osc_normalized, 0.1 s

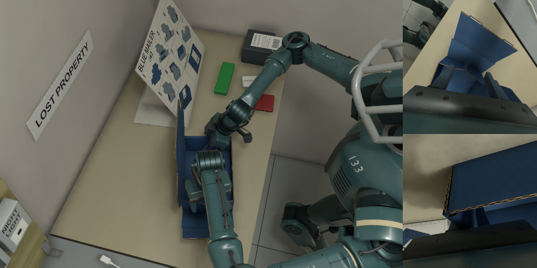R 517 -128 23, 45 10 -89, -22 97 -1, 24. L 448 120 117, 1 -1 -100, 86 51 0, 70. Base. Camera 332 637 1150, 15 -58 -80, -97 -25 0

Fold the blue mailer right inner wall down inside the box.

[0.000, 0.000, 0.000, 0.000, 0.000, 0.000, 0.85, -0.009, 0.042, 0.021, 0.000, -0.003, 0.106, 0.42, 0.000, 0.000, 0.000]
